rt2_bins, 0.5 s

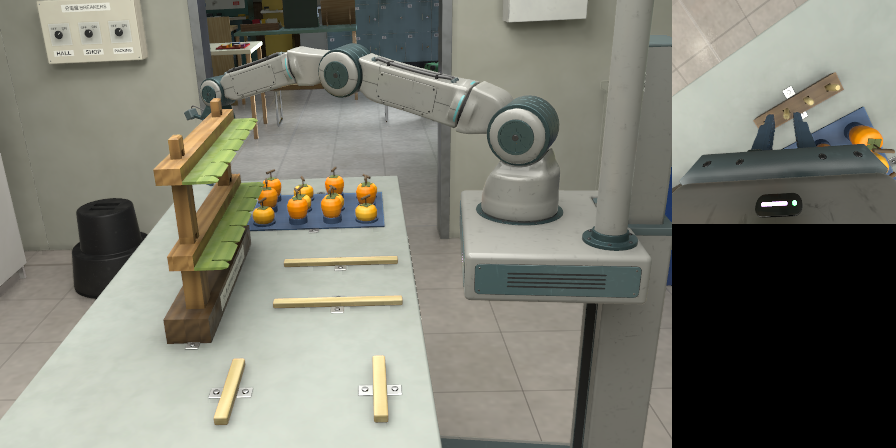R 774 -262 101, 19 -6 -98, -33 -94 0, 26. Base. Camera 211 1264 581, 16 -92 -36, -99 -15 -5

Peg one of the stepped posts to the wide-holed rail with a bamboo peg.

0 128 126 122 127 128 127 194 128 128 128
